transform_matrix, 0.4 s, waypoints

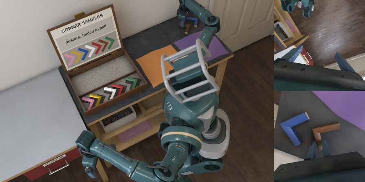R 135 -765 19, 2 0 -100, 16 99 0, 17. L 386 388 306, 0 0 -100, 0 100 0, 110. Base. Camera 39 806 1521, 17 -54 -83, -98 -19 -8
right matrix: -0.987 0.160 0.015 0.135 0.160 0.987 -0.001 -0.765 -0.015 0.002 -1.000 0.019; gripper: 0.017
left matrix: -1.000 -0.001 0.000 0.386 -0.001 1.000 0.000 0.388 0.000 0.000 -1.000 0.306; gripper: 0.110
base: 0.000 0.000 0.000

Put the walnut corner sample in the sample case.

right matrix: -0.987 0.160 0.015 0.138 0.160 0.987 -0.001 -0.759 -0.015 0.001 -1.000 0.058; gripper: 0.009
